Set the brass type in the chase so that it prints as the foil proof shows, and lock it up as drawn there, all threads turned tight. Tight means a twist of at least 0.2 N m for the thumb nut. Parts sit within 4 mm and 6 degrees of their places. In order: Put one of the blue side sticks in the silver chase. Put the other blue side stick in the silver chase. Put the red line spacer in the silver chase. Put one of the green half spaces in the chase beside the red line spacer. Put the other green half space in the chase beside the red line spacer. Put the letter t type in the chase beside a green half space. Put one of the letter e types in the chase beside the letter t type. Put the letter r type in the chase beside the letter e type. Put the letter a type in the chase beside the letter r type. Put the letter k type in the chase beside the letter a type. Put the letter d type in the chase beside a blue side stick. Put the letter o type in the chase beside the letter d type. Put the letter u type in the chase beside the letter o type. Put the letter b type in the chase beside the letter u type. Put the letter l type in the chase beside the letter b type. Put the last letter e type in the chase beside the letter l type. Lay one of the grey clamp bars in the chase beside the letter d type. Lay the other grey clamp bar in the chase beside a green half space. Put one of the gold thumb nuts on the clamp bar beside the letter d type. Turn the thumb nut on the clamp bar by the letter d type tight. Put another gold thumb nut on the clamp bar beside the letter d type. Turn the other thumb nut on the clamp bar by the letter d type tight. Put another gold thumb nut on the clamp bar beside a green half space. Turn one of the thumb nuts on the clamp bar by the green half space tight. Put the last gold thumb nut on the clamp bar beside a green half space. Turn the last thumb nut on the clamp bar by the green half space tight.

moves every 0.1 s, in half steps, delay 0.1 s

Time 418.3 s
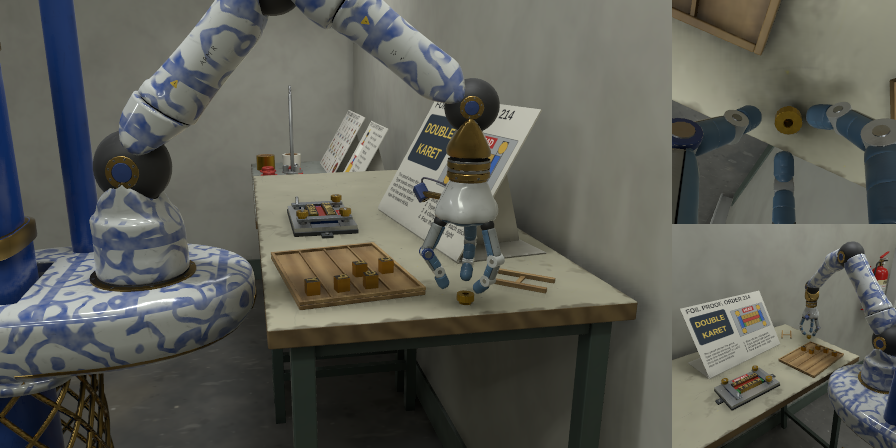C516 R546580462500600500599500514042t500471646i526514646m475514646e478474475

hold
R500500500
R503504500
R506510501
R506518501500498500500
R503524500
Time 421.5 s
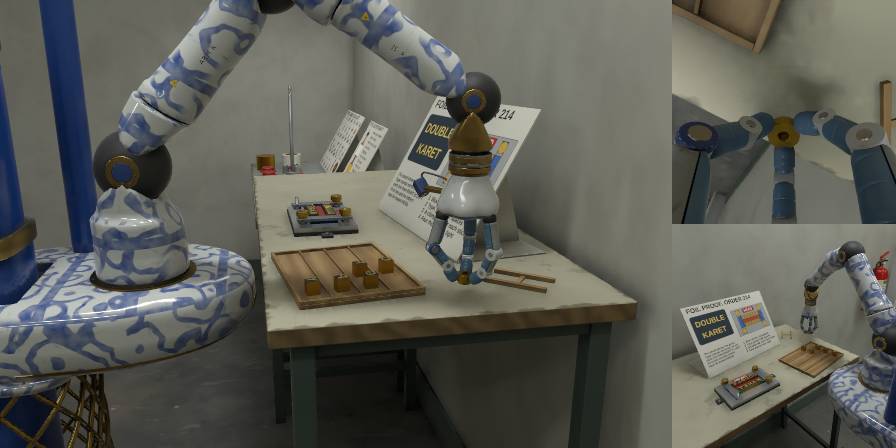C516 R547576463500600500598500521020t500483646i516508646m484509646e476473475

R455470582498446501500
R453488589498438501500
R453496589501434502500
R455500585501432502500
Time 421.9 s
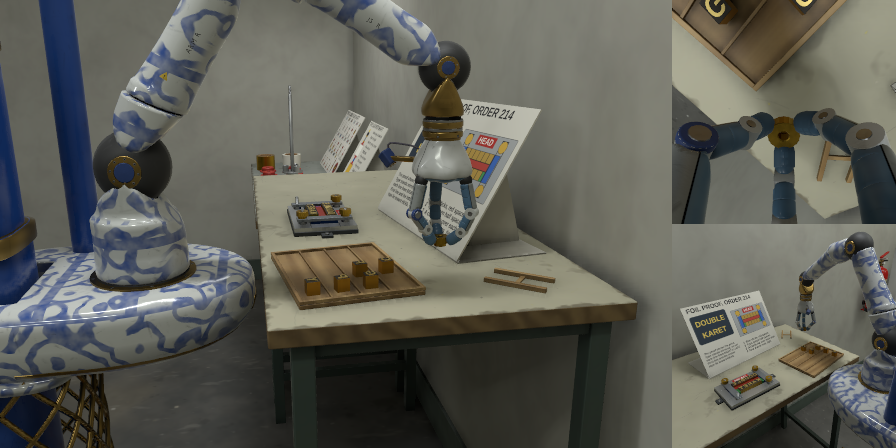C516 R537568482501600499580500561020t500483646i516508646m484509646e465465479

R455500582501428502500
R456500581501426502500
R458500580501424502500
R460500579501422502500
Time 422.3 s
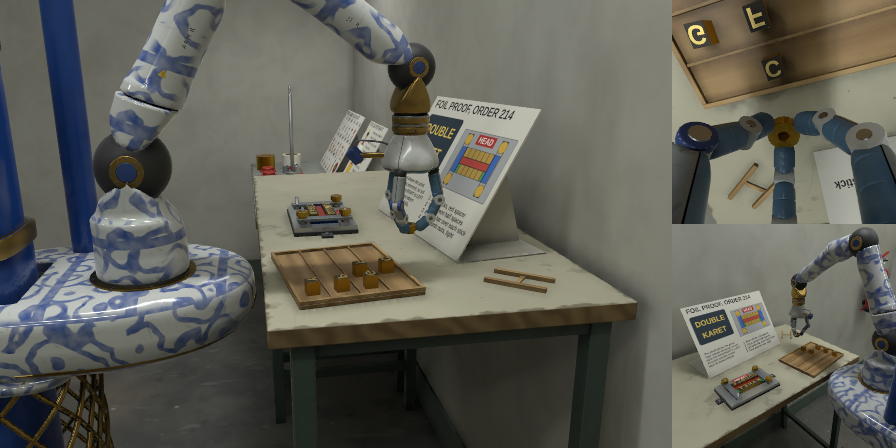C516 R528568499500600500537500593020t500483646i516508646m484509646e460462482

R458500577500422500500
R460498576500422500500
R459500574501420502500
R460500576501420502500i487494494m512492494
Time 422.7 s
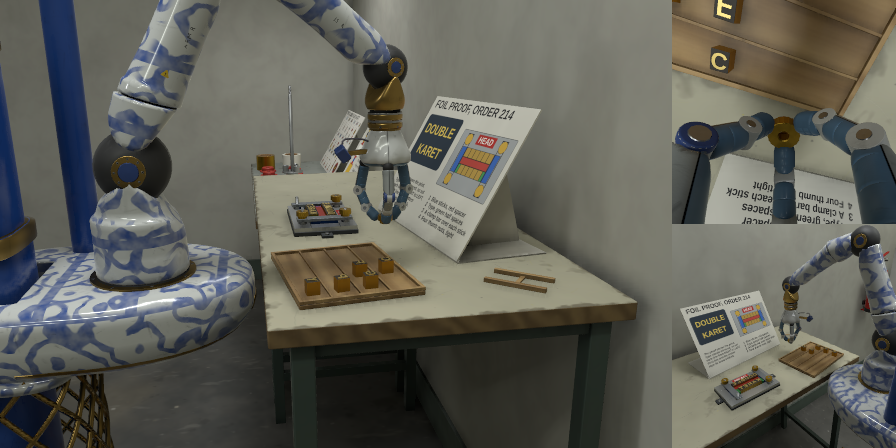C516 R519568516500600499480501598020t500483646i516508646m484509646e457462485

R462500575501420502500
R460498573501420502500
R459500574501418502500
R460500576500420500500e503506523
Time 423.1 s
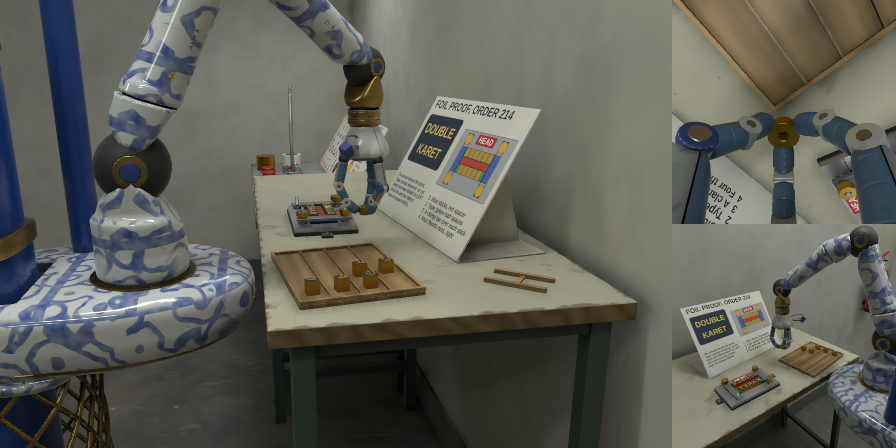C516 R511568532500600500429500570020t500483646i515509646m484509646e458462488

R461500578500420500500e505506526
R458500577501420502500
R458500577501422502500m514493493
R457500578503422500500
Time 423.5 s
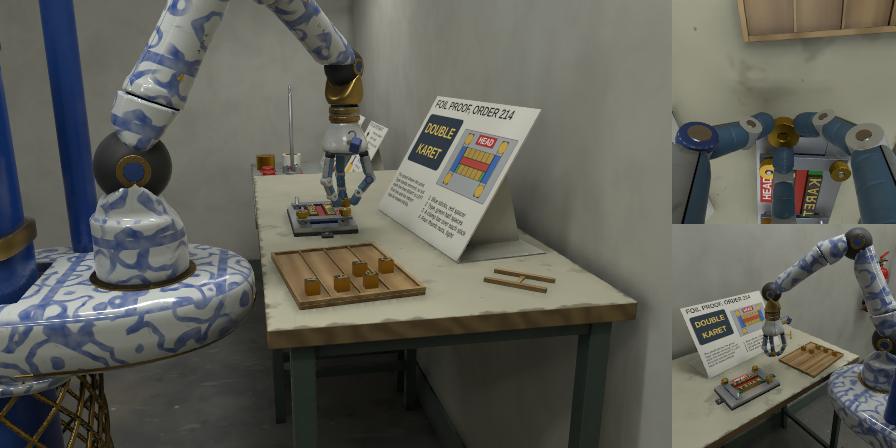C516 R502568548500600499402500518020t500483646i515509646m484509646e460464494

R458498580503424500500
R456498581501426502500
R456500584500428500500
R456500587502432499500
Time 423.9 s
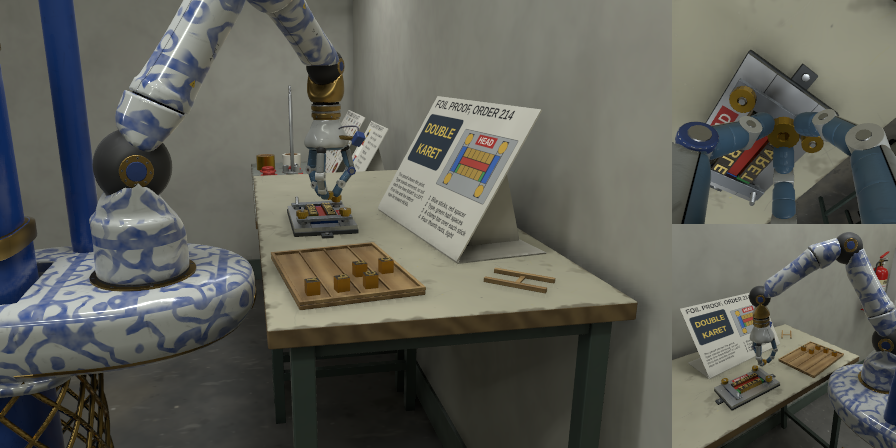C516 R493568566500600499407499463020t500483646i515509646m484509646e464469501

R453500589503436500500
R453500589501442502500
R456500584500450500500
R460500576502460499500
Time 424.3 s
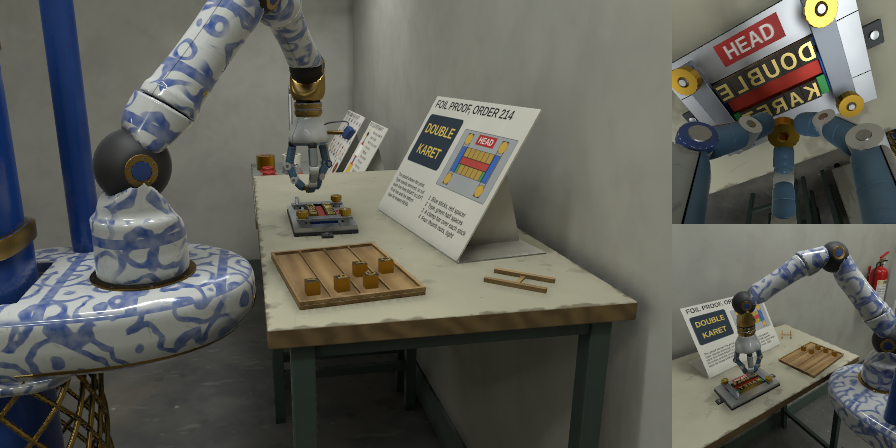C516 R483568585500600499433499426020t500483646i515509646m484509646e467477513

R468500557503474500500
R479502539503486500500
R489502521500492500500
R494502509
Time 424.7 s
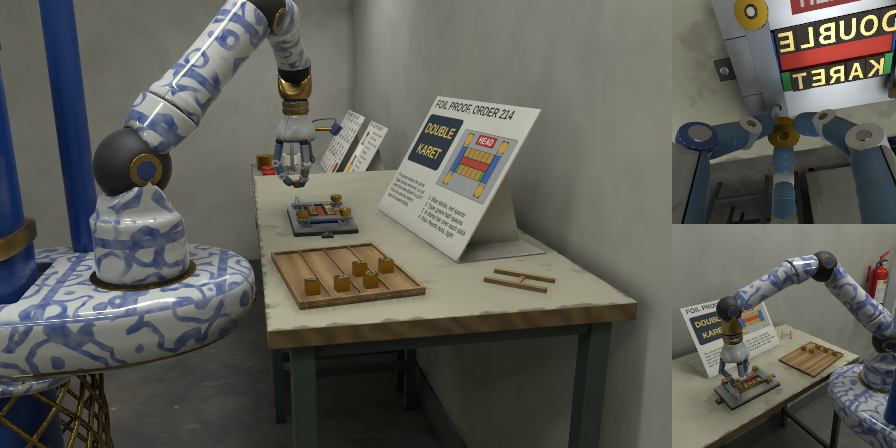C516 R477568596500600499447500415020t500483646i515509646m484509646e467481520

R498500501
Ri489493494
hold
R502502499503500500500
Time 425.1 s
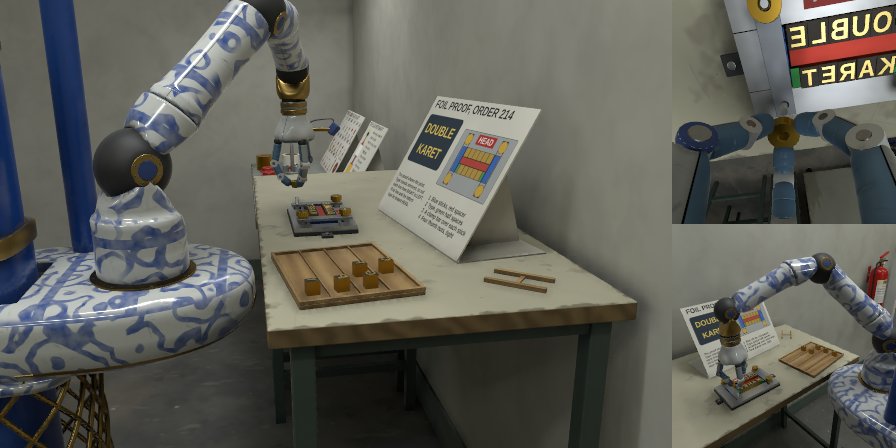C516 R477568596500600499448499415020t500483646i515509646m484509646e467481520

R502506499
R502510499502500499500
R500512500502500499500
R502510499
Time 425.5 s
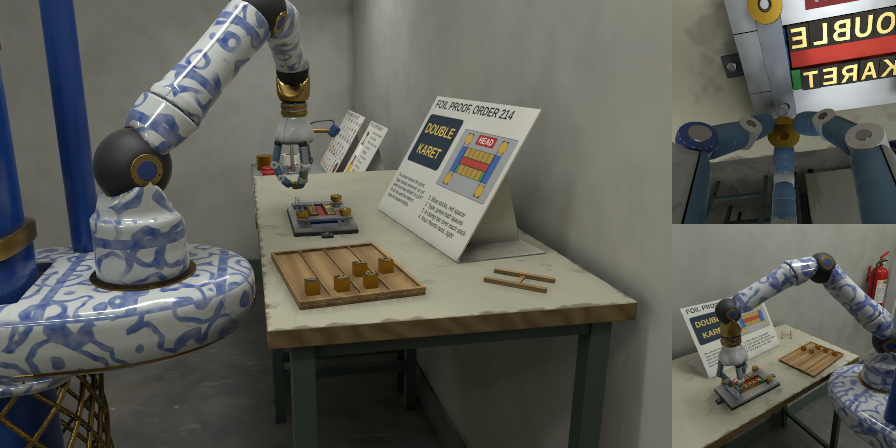C516 R477570596500600500448501415020t500483646i515508646m484509646e468481519

R502510499
R502510499502502499500
R500510500
R502510499
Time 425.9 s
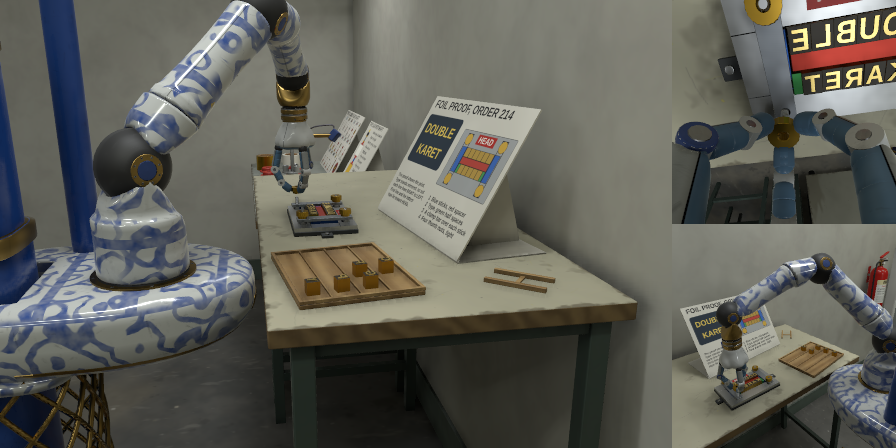C516 R477572596501600501447502415020t500483646i515508646m484509646e468482520

R500510500
R500510500
R499510498
R500510500
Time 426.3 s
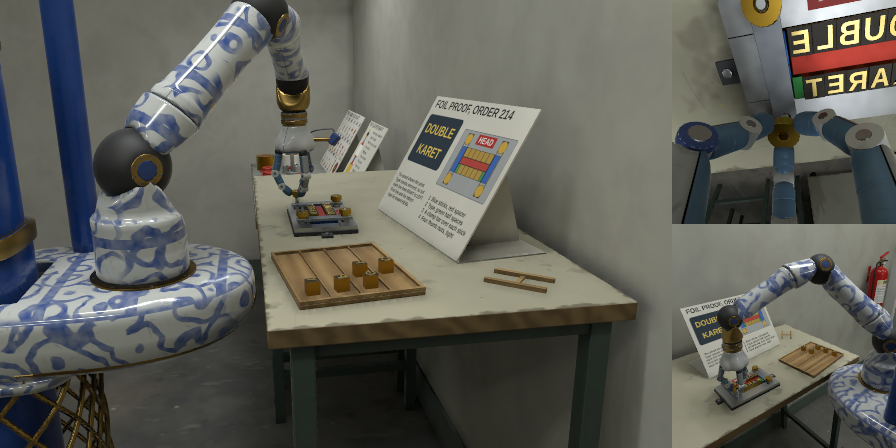C516 R477575596501600502447502415019t500483646i515509646m484509646e468482520

R500510500
R500508500
hold
hold
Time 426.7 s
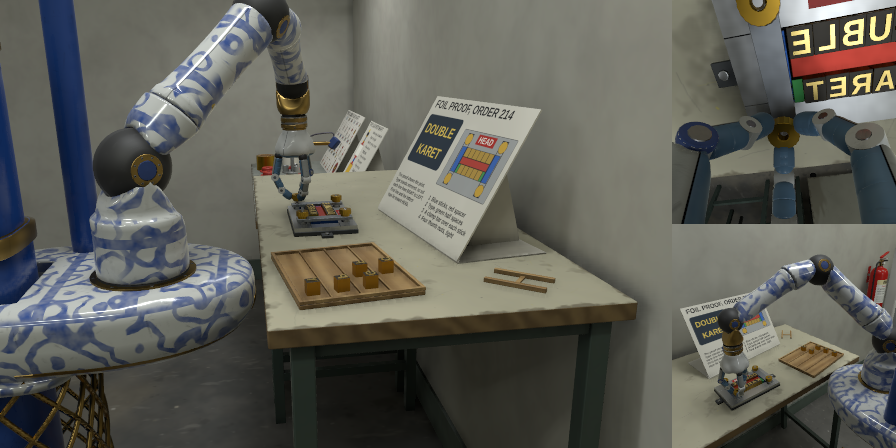C516 R477577596501600501447502415020t500483646i515508646m484509646e469483520

R500500500
hold
hold
R501498502500512500500
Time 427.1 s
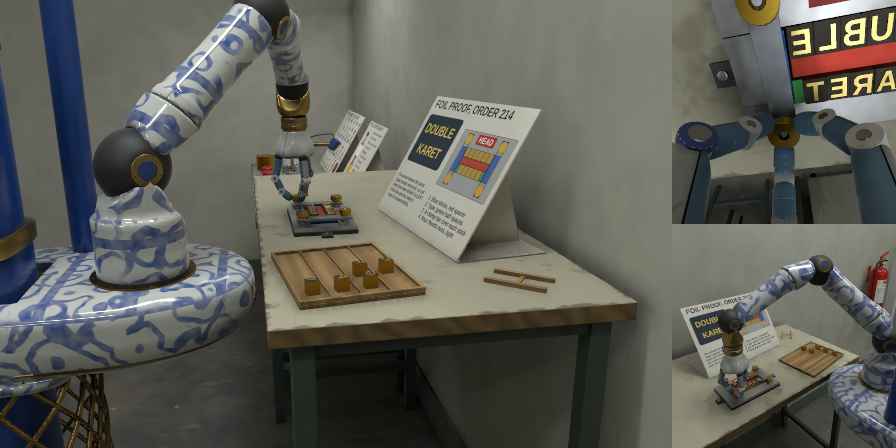C516 R477577596501600502447502415020t500483646i515509646m484509646e469483521

R501498502500526500500
R501498502500548500500
R501498502500568500500
R501498502498588501500i487494494m514491492
